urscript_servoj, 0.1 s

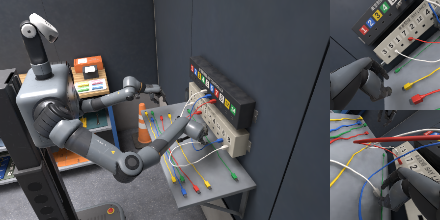R joints 44 36 -46 79 69 -40 -45, 703 -81 47, 40 4 -91, 29 94 17, 11, tips 17 28 123, 25 65 125, 6 44 75, -13 40 67. L joints -2 23 -14 122 -5 -59 26, 571 258 116, 38 8 -92, -92 0 -38, 10, tips 17 -27 123, 25 -65 125, 6 -44 75, -13 -40 67. Torso joints 706. Base. Camera 275 -961 870, 21 81 -55, 96 -28 -4
servoj([0.7639, 0.6262, -0.8034, 1.3861, 1.1997, -0.6928, -0.7895]) # right
rq_move(227) # right
set_thumb([0.017, 0.028, 0.123]) # right
set_index([0.025, 0.065, 0.125]) # right
set_middle([0.006, 0.044, 0.075]) # right
set_ring([-0.013, 0.040, 0.067]) # right
servoj([-0.0426, 0.3964, -0.2409, 2.1231, -0.0911, -1.0274, 0.4529]) # left
rq_move(227) # left
set_thumb([0.017, -0.027, 0.123]) # left
set_index([0.025, -0.065, 0.125]) # left
set_middle([0.006, -0.044, 0.075]) # left
set_ring([-0.013, -0.040, 0.067]) # left
set_torso([0.706])
set_base([0.000, 0.000, 0.0000])

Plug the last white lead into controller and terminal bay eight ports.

servoj([0.7599, 0.6176, -0.8063, 1.3868, 1.1682, -0.6816, -0.7549]) # right
rq_move(225) # right
set_thumb([0.017, 0.027, 0.124]) # right
rq_move(228) # left
set_base([0.000, 0.000, 0.0001])
